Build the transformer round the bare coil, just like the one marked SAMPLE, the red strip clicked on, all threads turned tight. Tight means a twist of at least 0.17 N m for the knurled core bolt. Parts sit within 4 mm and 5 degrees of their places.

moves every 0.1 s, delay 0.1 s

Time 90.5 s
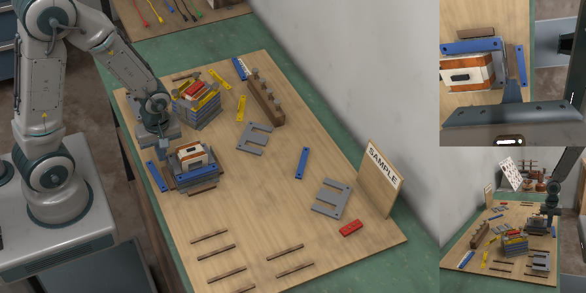C549 R461764476500600500408500461000e415632449

R489488503490497495530
R483510506484495493500
R479524508481494492500
R481525507483495493500
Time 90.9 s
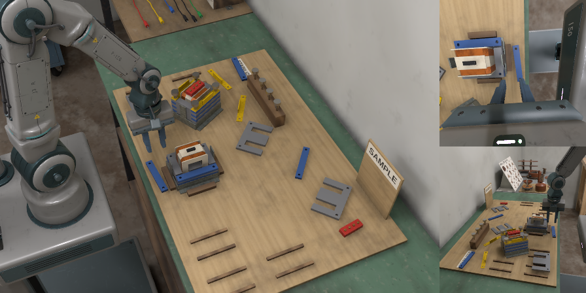C549 R456761477508598484410501457030e413632453

R487518504488497494500e507508533
R493509501
hold
R500500500500500500500
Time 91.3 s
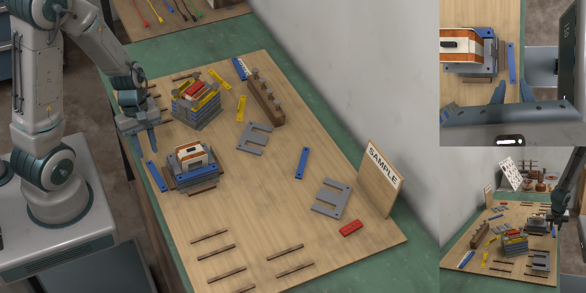C549 R451767479516594471412500453030e415635462

hold
hold
R501508500
R501516500
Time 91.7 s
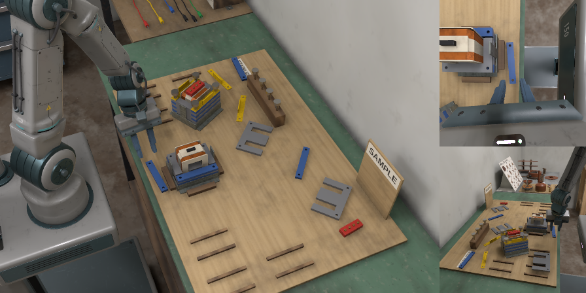C549 R451767479516594471412500453030e416635463

R501521500
R500519500
R499516499
R499512500
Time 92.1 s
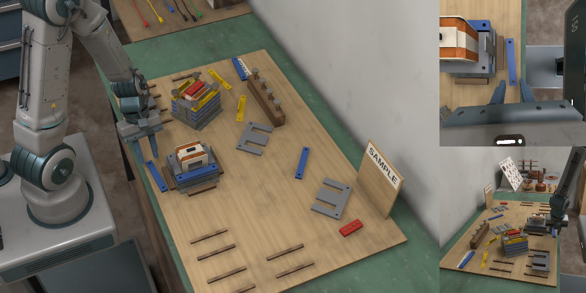C549 R451775479516594471412500453030e420639471

R500507500
R501504500
hold
hold
